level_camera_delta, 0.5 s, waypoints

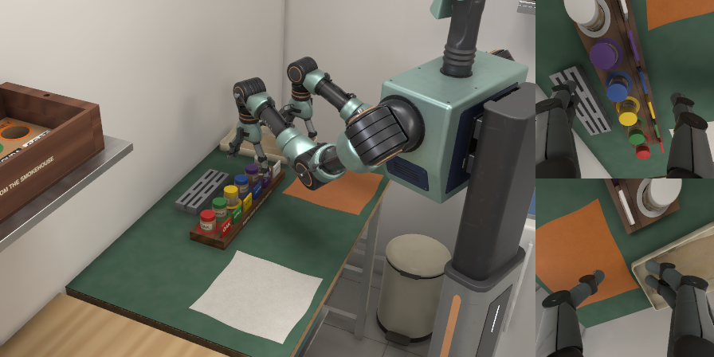R 116 980 1763, 0 100 1, -68 -1 73, 56, tips 0 -37 145, 12 36 146, -12 36 147. L -38 981 1613, -1 100 1, 69 1 -73, 126, tips 0 75 146, 12 -74 146, -12 -74 147. Base. Camera 1106, 1 54 84, 100 -2 0

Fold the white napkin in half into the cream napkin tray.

R500500499500500500500t500500500i500500500m500500500 L500500499500500500500t500500500i500500500m500500500 B360559580
